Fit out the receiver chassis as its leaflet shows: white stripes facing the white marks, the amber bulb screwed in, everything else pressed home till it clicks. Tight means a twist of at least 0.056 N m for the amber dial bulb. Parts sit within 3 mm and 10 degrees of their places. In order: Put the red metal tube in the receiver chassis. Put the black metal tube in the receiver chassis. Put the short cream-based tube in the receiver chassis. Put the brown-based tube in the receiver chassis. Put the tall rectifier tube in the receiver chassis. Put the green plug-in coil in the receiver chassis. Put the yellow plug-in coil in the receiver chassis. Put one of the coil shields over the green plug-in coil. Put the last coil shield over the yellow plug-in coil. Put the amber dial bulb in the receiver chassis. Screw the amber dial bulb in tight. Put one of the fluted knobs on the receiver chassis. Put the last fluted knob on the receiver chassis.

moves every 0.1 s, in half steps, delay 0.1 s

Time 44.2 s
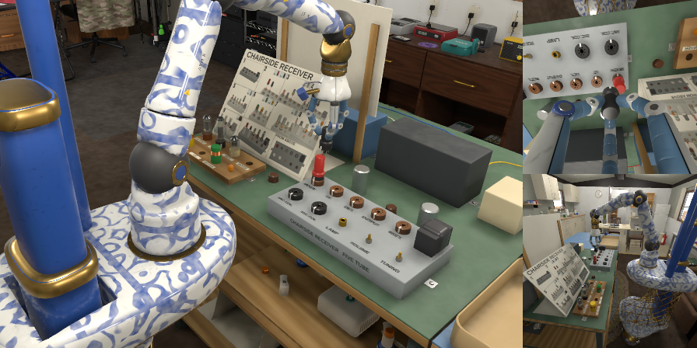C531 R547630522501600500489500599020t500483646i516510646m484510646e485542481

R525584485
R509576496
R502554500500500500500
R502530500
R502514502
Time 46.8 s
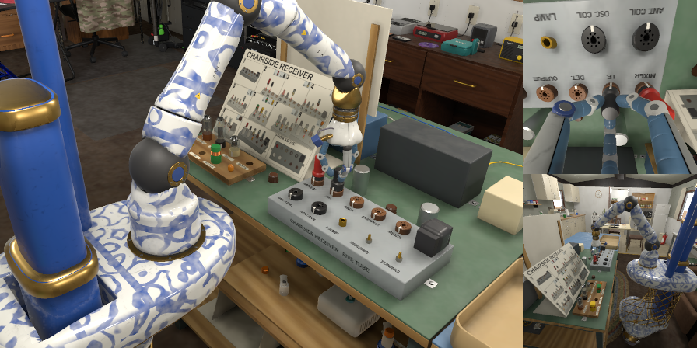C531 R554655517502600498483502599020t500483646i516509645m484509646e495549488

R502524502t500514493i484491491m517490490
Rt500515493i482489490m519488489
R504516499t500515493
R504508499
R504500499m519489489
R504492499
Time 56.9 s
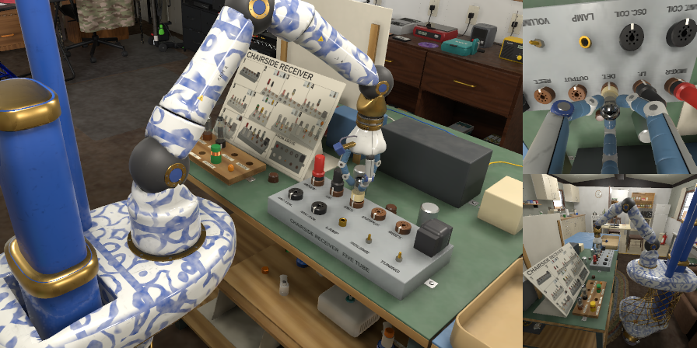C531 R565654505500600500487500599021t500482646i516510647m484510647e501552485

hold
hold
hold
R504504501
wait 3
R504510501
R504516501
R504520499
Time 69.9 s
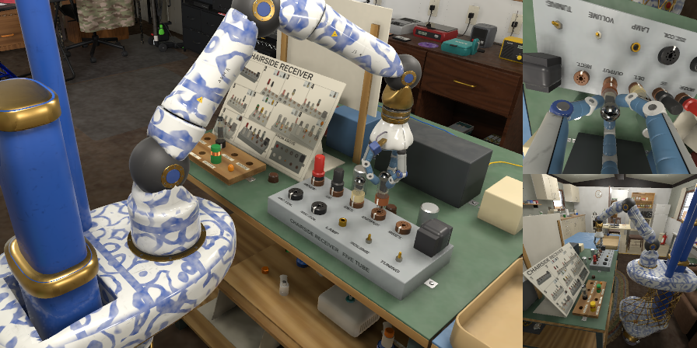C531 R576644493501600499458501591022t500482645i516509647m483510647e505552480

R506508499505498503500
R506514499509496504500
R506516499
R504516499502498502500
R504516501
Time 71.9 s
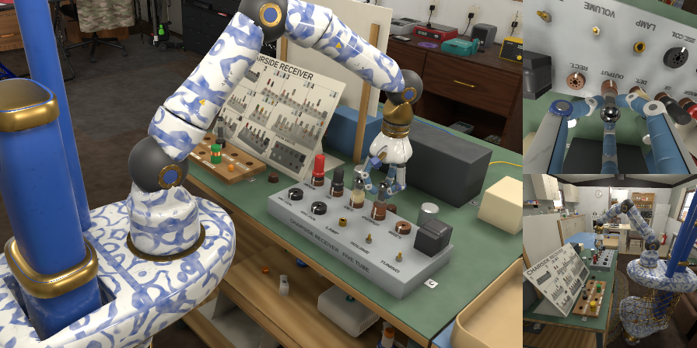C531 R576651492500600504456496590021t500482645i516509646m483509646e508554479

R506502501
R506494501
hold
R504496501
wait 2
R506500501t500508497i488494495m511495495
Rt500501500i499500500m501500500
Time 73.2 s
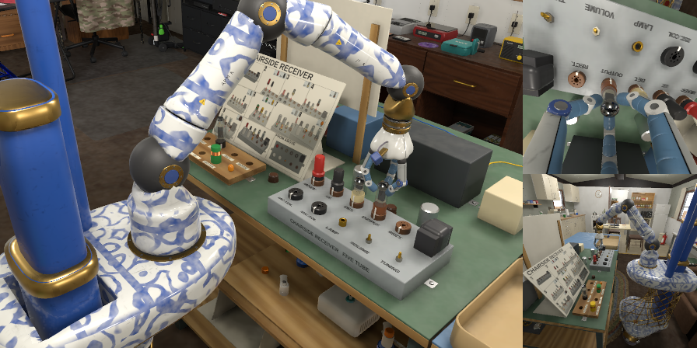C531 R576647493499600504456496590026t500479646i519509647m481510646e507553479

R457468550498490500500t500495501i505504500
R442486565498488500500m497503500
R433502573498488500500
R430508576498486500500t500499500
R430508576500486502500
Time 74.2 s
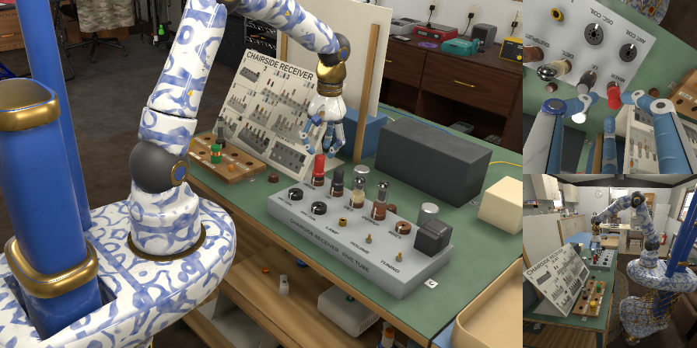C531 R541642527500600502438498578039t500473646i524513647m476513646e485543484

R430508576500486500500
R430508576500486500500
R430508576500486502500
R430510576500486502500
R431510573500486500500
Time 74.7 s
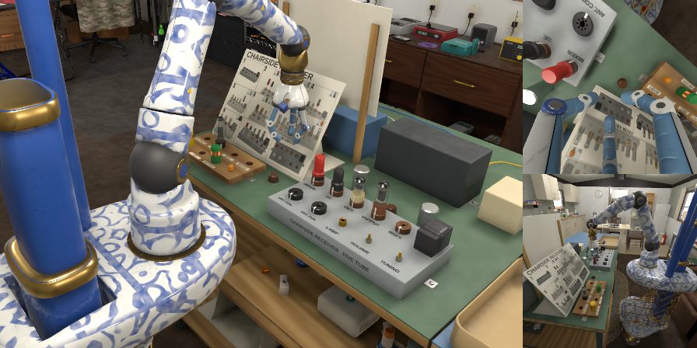C531 R520643547500600501428499569039t500473646i524513647m476513646e478544490

R430508576500486500500
R430510576500486500500e463518540
R432510575500486500500e462520542
R430508576502486500500e464524544
R430508576502486502500e464530544
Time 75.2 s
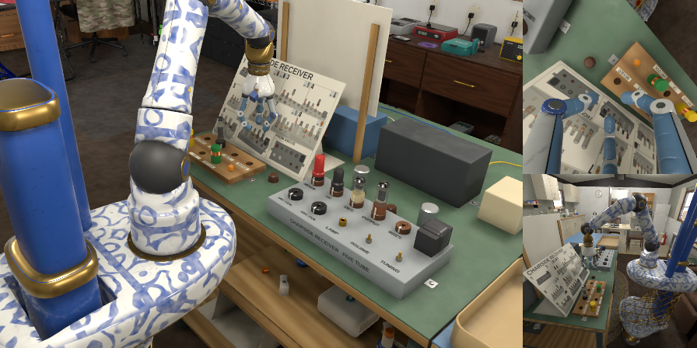C531 R500645568500600500419500559039t500473646i524513647m476513646e472549500

R430510576500486502500e467536548
R428510576500486500500
R433512573500488500500
R448528555502490500500
R467546537502492500500
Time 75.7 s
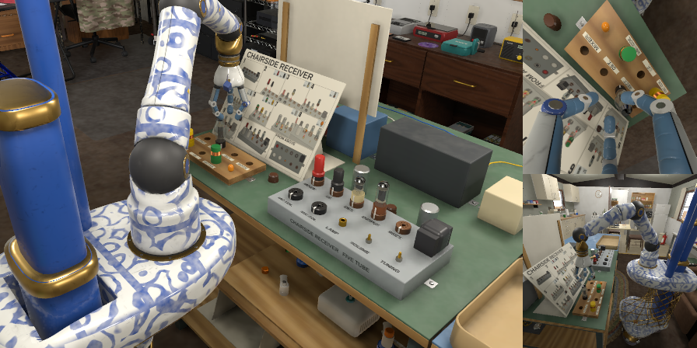C531 R481647587500600499413501549039t500473646i524513647m476513646e466559512

R484546520
R497536507
R504520499
R505510497
hold
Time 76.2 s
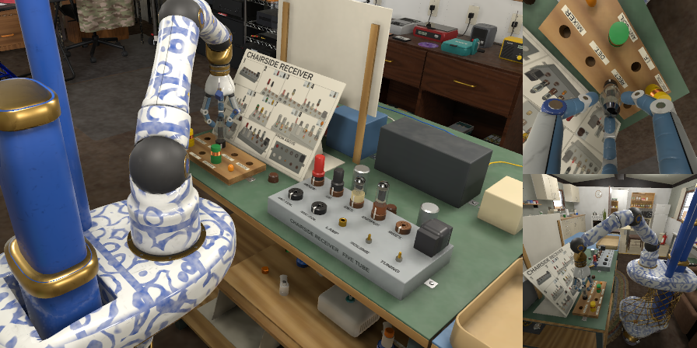C531 R474656594501600500411501545039t500473646i524513647m476513646e464565518

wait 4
R502502500
hold
hold
hold
R502500498t500504500i495498500m504498500
R500498498
R500500500t500504500i495498500
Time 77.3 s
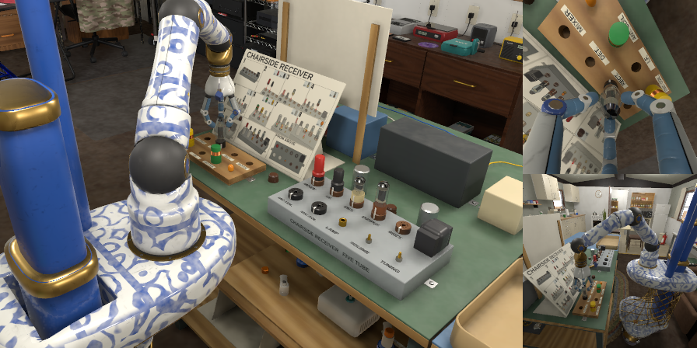C531 R473656593501600500411501545037t500473646i523513647m477513646e464564517

R502504500t500504500i495497500m504498500
Rt500504500i496497500
Rt500504501i500499500m504498501
Rt500504498i493496496m506496497
Rt500510495i485491492m514492493
Rt500513493i482489490m517490490
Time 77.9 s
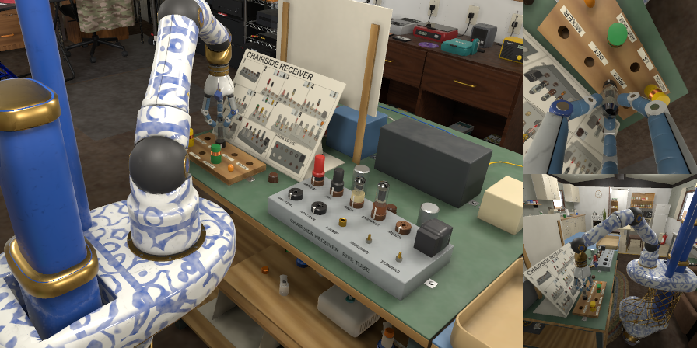C531 R473656593501600500411501545027t500479647i518511647m481511647e464564517

Rt500510495i486492493m513493493
hold
R504500499
R504490499
R502474500
R502452500
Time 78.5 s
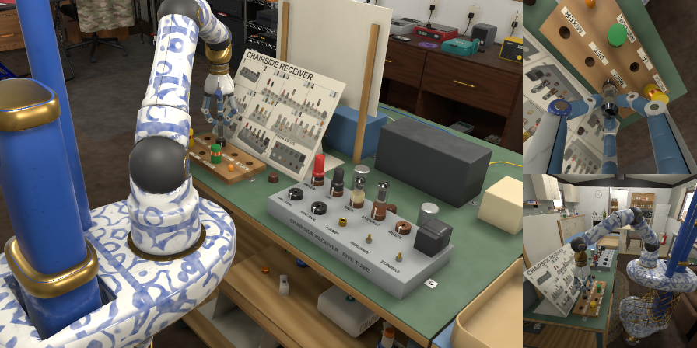C531 R473654593501600500411501545024t500479646i517510646m482510646e464564517

R504434499
R511416494500502502500
R520408486500504502500t500511495i486492492m513493493
R538424464498508500500t500512495i484490491m515492492
R556450444498514500500t500514494i482489490m517490491e494464462
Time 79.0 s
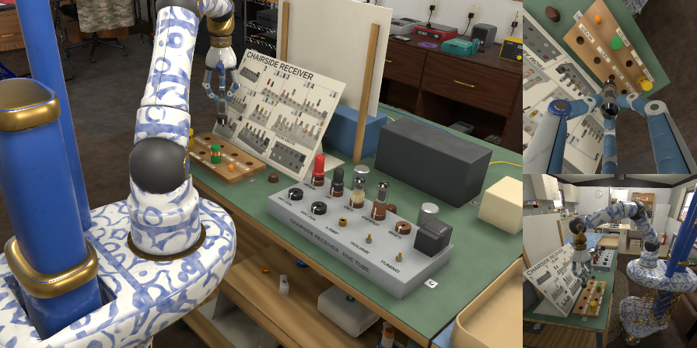C531 R476633591500600501412500547024t500479646i517510646m482510646e465557511

R570472431500518500500t500514493i481489489m518490489
R575488426498520500500
R579494425498520500500m518490490
R579494425498520500500
R577492425498520500500
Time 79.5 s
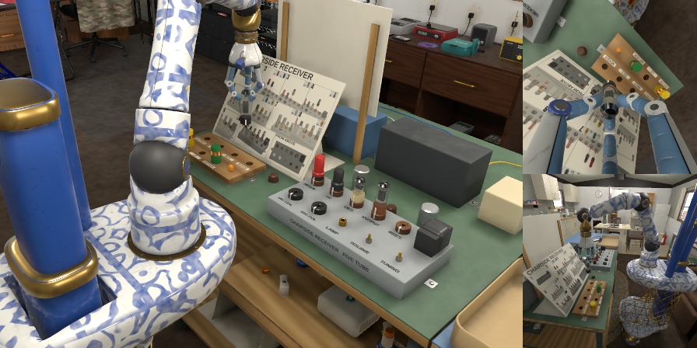C531 R495626572500600501421500562024t500480646i517510646m483510645e469547498

R577492425498518500500
R577494425498518500500
R577494425500520500500
R577494425500520500500
R575494426498520500500t500513495i483490491m516491492
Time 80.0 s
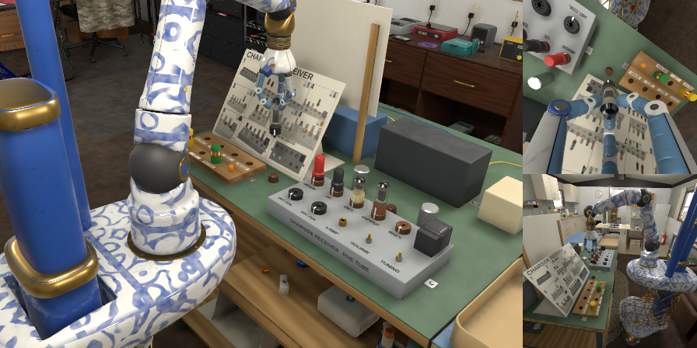C531 R516624551500600501434499575024t500480646i517510646m483510645e473541486

R575492428498520500500t500511495i485491492m514492493
R577494425498520500500t500509496i487492493m512493494e500494480
R579494425498520500500t500510496
R577494427498520498500i486492492m513493493
R577494425500520498500i487493494m512494494
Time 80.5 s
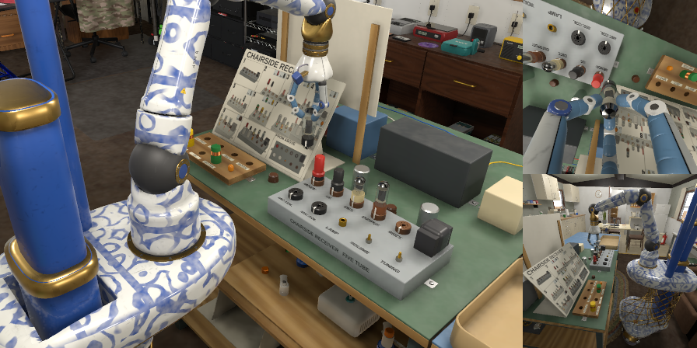C531 R534621532499600500448499586024t500479646i517509646m482510646e478540481

R577494425500520500500
R577494425498518500500
R579494427498518500500i487492493
R577492427500520500500m512493494
R577494427500520498500
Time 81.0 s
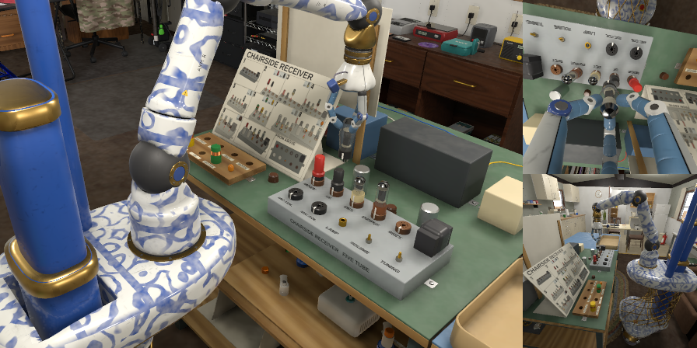C531 R557619510499600500467499594024t500479646i517510646m482510646e486541478

R579494425500520498500
R577494425500520500500t500511495i485492492m513493493e524508497
R579494425498520500500
R577500427498520498500
R570524435500518498500
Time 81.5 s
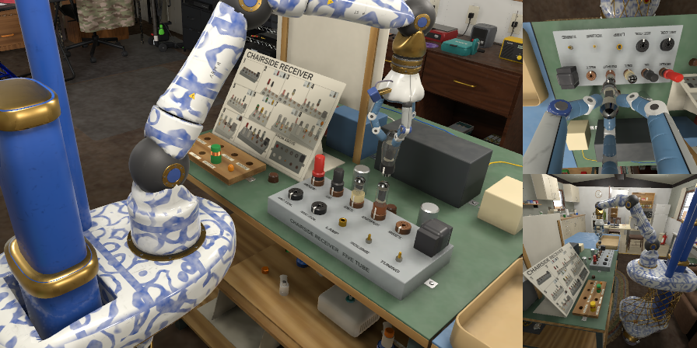C531 R575616491499600500483500599024t500479646i517510646m482510646e500547478

R558550445500514500500t500512494i484490491m515491492
R538578468500508500500t500514494i482489490m517490491
R520590488500504498500t500515493i481489489m518490490
R506576499
R502552500
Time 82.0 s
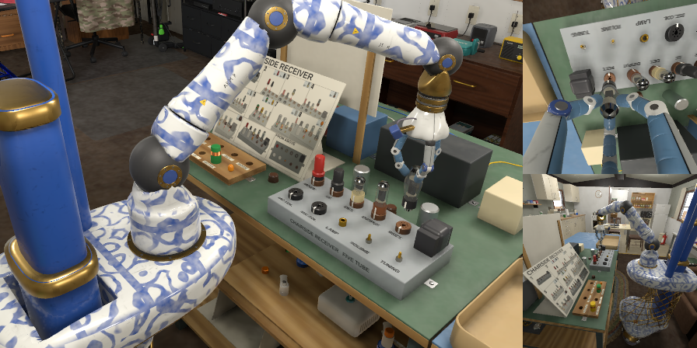C531 R588633479499600500495500600024t500480646i517510646m482510646e512556477

R504528501
R504512501
Rt500509496i487492493m512493494
hold
R506502501
Rt500510496
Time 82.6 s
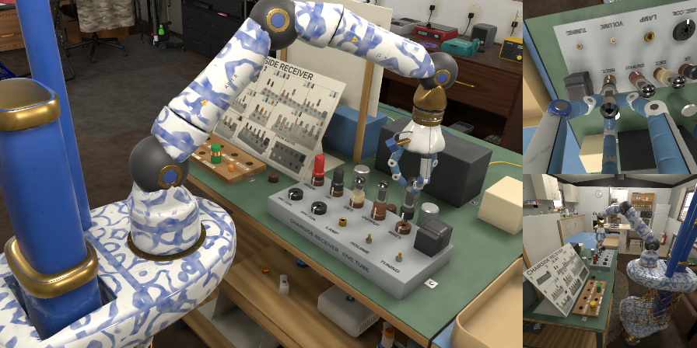C531 R587638479500600500494500600024t500479646i517510646m482510646e513556478

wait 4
R506502501
hold
R506504501
hold
hold
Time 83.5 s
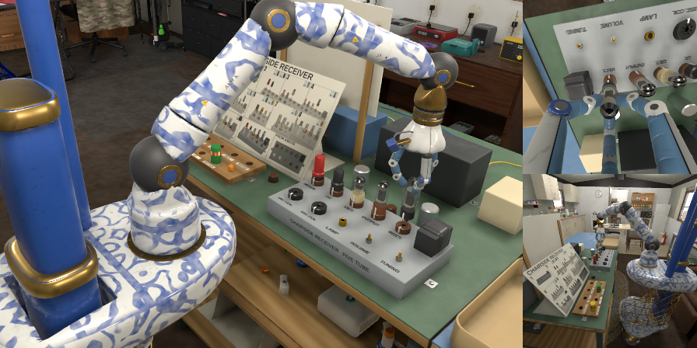C531 R588639479500600500494500600024t500479646i517509646m482510646e513557478

R504506501498500502500
R505510503497502505500
R505514503
R506516501
R506516499e478486513
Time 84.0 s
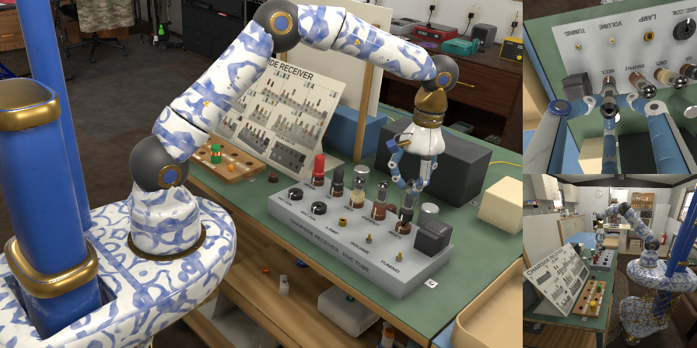C531 R587640480498600499495501600024t500479646i517509646m482510646e514558478

R506516501
R504514501
R504514499
hold
hold
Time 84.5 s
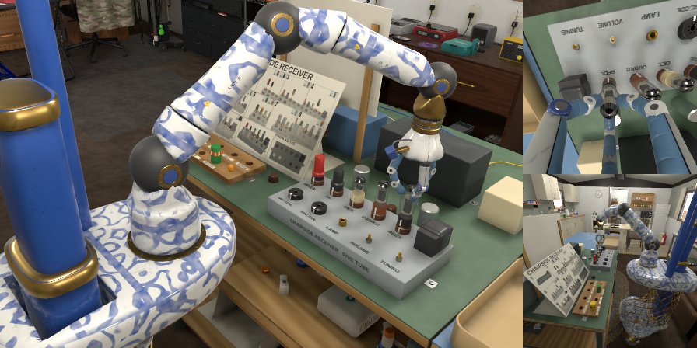C531 R587644480498600499495501600024t500479646i517509646m482510646e515559480

hold
R506510499
R506516499
R504518501
R504524501t500512495i486491493m514492493
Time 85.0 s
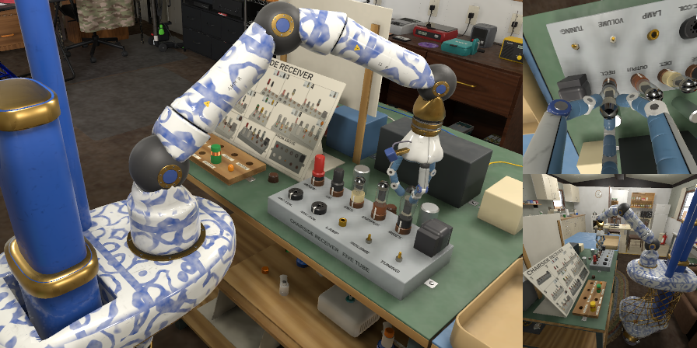C531 R588645480498600499495501600024t500479646i517509646m482510645e515559480

R506526501t500514494i484490491m515491492
Ri481489489m518490490
R504516501
R504508501t500514494
R506500501
R506494501
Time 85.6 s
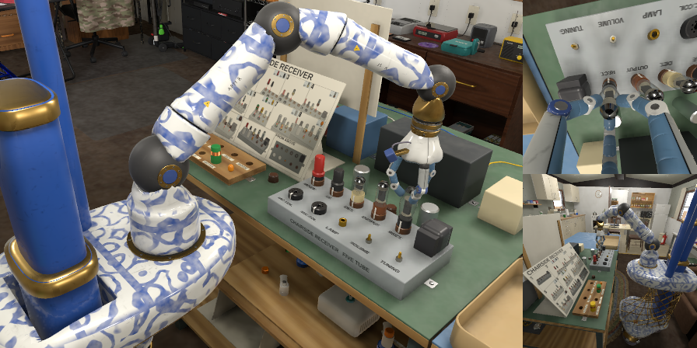C531 R588645480498600499495501600024t500479646i517510645m483510645e515560480

R504494501t500512495i483491492m515492493
Rt500514494i481489490m516491491
Rt500515493i481489489m518490490
hold
Rt500511495i485491492m514492493
R506498501t500504499i495497498m505497498
R506500501t500499500i500501500m499500500
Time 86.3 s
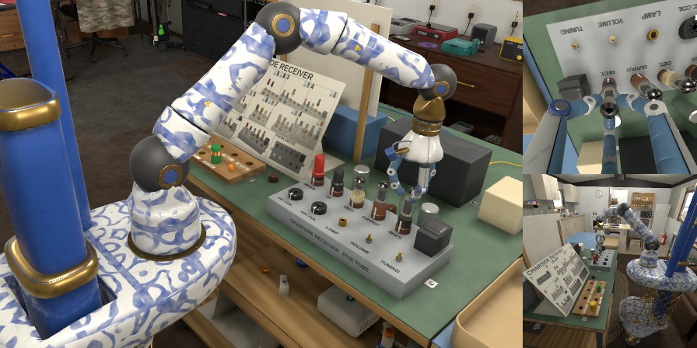C531 R588645480498600499495501600024t500479646i517509646m482510646e515559480

Rt500499500i501501500m499501500
R504496499t500499499i501501499m498501499
R504480501t500498499i501501499m498501499
R499464506t500495500i505503500m495503500
R474470524500502500500i506503500m496503501
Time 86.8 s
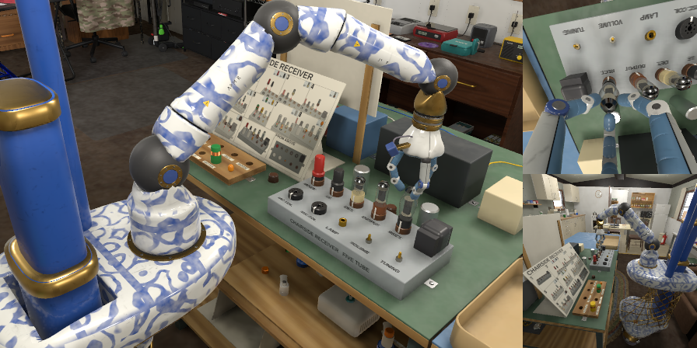C531 R587641480498600499495501600030t500476646i519511646m480511645e515559479

R448484543500506500500m496503501
R432498559500506500500
R429510561500506500500
R427516562500508502500t500499500e418460517
R425516562500508502500
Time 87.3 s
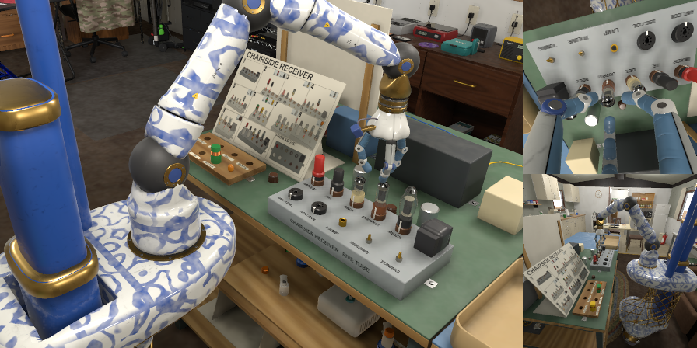C531 R570638493499600499501501600040t500472646i524514646m476514646e501549482

R425514562498508502500
R423514563498506502500
R427516564500506500500
R425516564500508500500
R425514562500508502500
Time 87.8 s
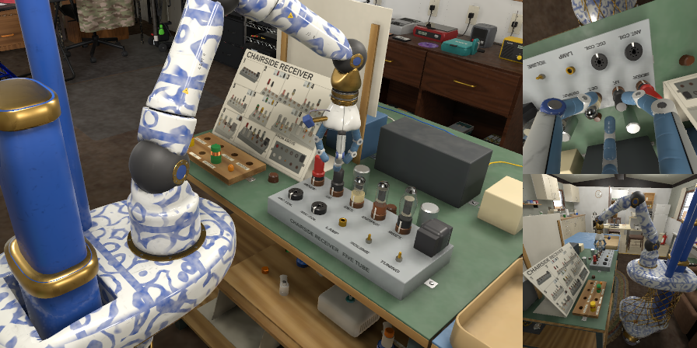C531 R548642511500600499508501600040t500472646i524514646m476514646e486543484

R425514562500506502500
R427516562500506502500
R425516564500506502500
R425516564500508500500e451494508
R425516562502508500500e451496510
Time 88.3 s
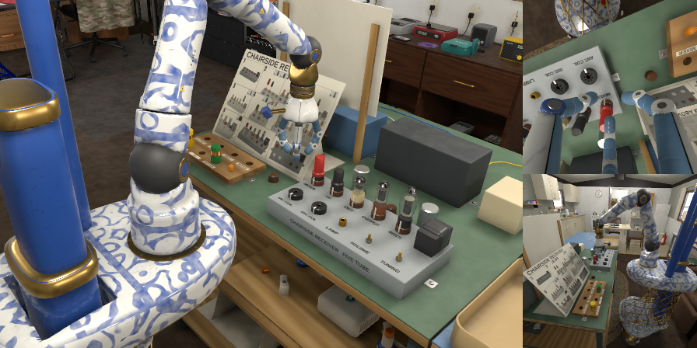C531 R528645526499600499514501599040t500471646i524514646m476514646e476541485

R427516562502506502500
R425516562500506502500
R425516564500508500500
R423514565500508500500
R427514562500506500500
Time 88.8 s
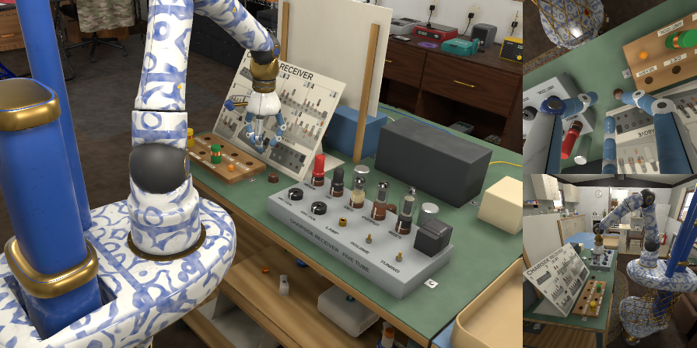C531 R503649545500600499522501598040t500471646i524514646m476514646e466542490

R427516562502506502500
R425516564502508502500
R425516562502508500500e450522535
R426524560502506500500
R432532557500506500500
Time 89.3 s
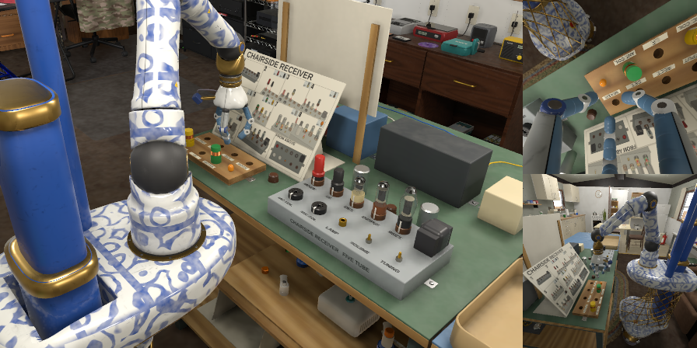C531 R481652562500600500529500596040t500471646i524514646m476514646e457546497

R457550539
R481562518502502502500
R497552505
R502536500
R504520499
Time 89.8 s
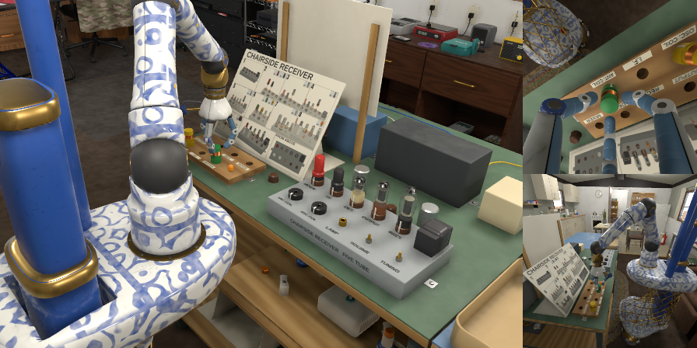C531 R472664569500600499531500595041t500471646i524514646m476514646e453553507

R504510499
hold
hold
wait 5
R502500498t500504500i496498500m503498500
R500498498
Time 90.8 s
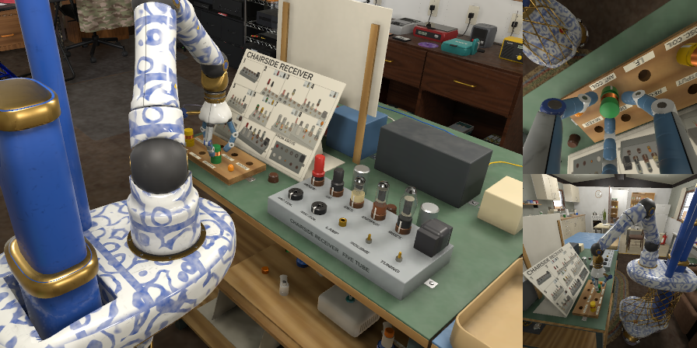C531 R472667569500600500531500595041t500471646i524514646m476514646e453554508

Rt500504500
Rt500504500i496498500m503498500
R504504499t500504500m503498500
Rt500504500i496498500m503498500
Rt500504500i496498500m503498500
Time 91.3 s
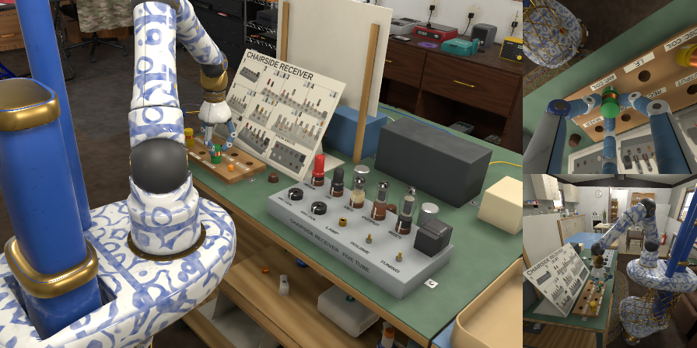C531 R472666569500600500531500595029t500478646i519511646m480511646e453554507

Rt500499500i501500500m503498500
Rt500503499i496497498m504498499
Rt500509496i488493494m511494495
Rt500512495i485492492m513493493
R502500502
R502490502i487492493
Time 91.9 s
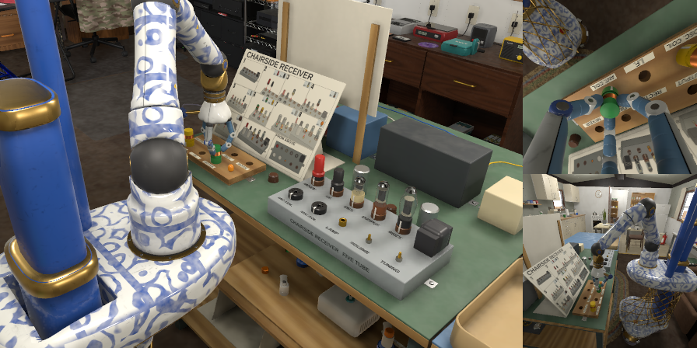C531 R472666569500600500531500595024t500480646i517510646m482510646e453554507

R504478499
R509460494500498500500
R517448484500494500500
R539456461500486500500
R559474441498480500500t500512495i485492493m514492493
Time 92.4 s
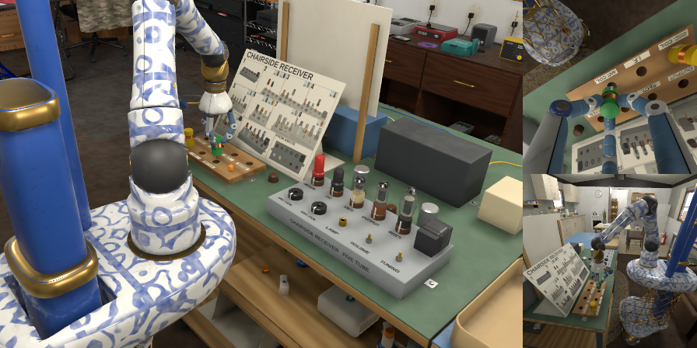C531 R473657567500600500529500596024t500480646i517510646m482510646e454549502

R570484431498476500500t500511495i486492493m513492493e514474460
R571488428498476500500t500513494i484491492m515491492e514478460
R571490426498474500500t500514493i482490490m517490490e517478462
R573492426498474500500t500515493i482489490m518490490
R571492428498476500500
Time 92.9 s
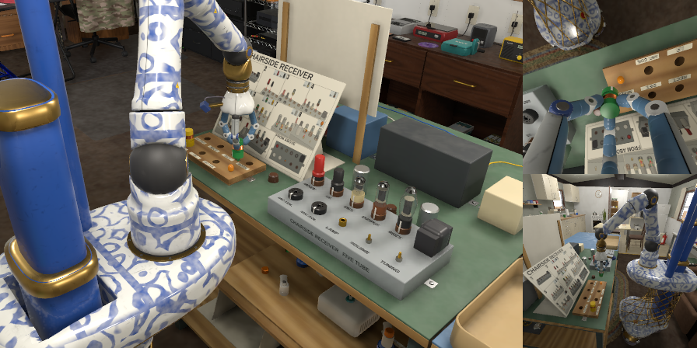C531 R489652551501600500510500600023t500481646i517510646m482510646e462542490

R569492429498476500500
R571492428498474500500
R571490428498474498500
R571492428498476498500
R569492429498476500500
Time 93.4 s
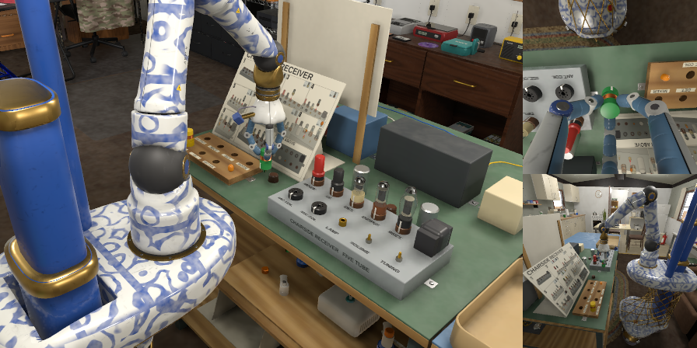C531 R510648529501600500483500599023t500481646i517510646m483510646e469538480

R569492429498476500500
R563496438500478500500
R543510459500486500500
R524522479498494498500
R513520493498498498500t500512495i485490492m515491492
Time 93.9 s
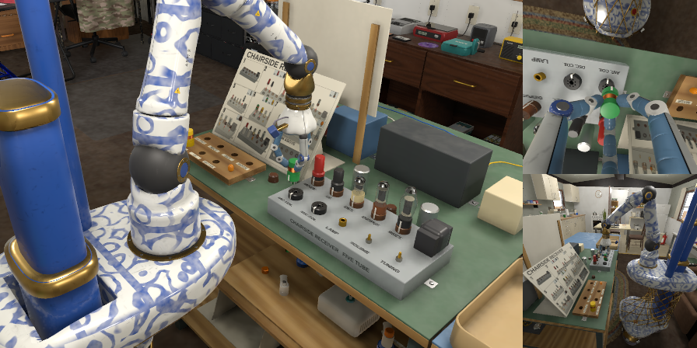C531 R526647512501600501463500593023t500481646i517510646m483510646e474537475

R506510499t500510496i488492494m512492494
hold
R504504501
Rm512493494
hold
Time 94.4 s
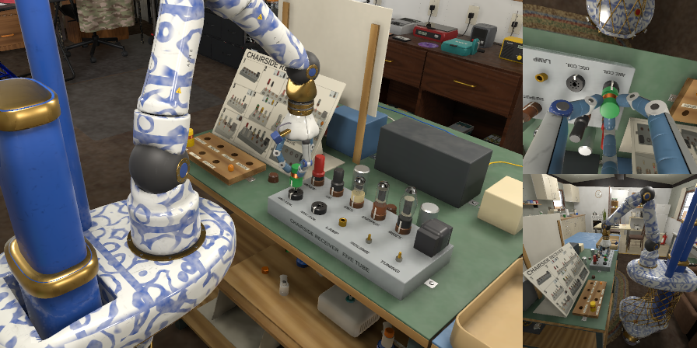C531 R527649511501600500463501593024t500480646i517510646m482510646e475537476

hold
R505508505498500500500
R508512511
R508514509498502500500
R504516501
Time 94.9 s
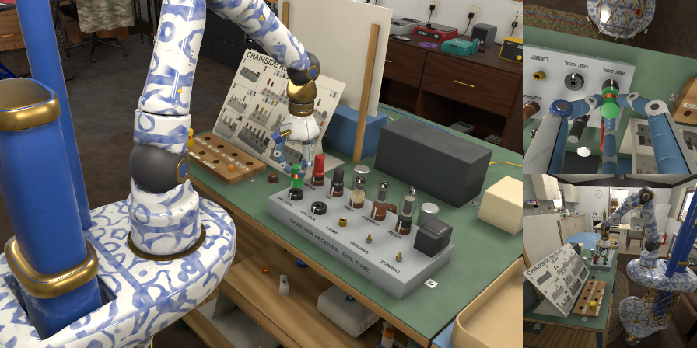C531 R527650513501600499463502593024t500480646i517510646m483510646e476538478

R504516499e487500505
R504516499e487500505
R504516501e488500502
R504514499
R504510499
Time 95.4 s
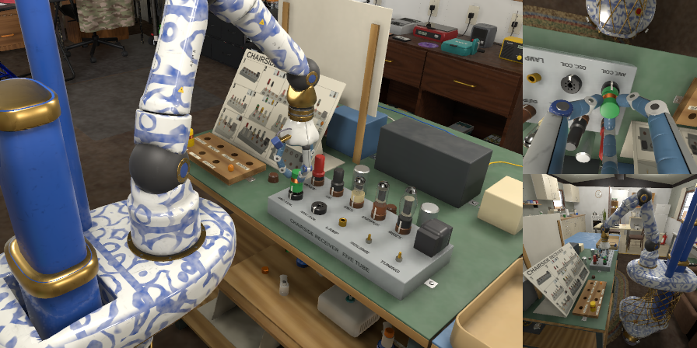C531 R527653513501600498463502593024t500480646i517510646m483510646e477539481

hold
hold
R504510501
R504516501
R504520499
R504526499t500512494i486492493m513492493
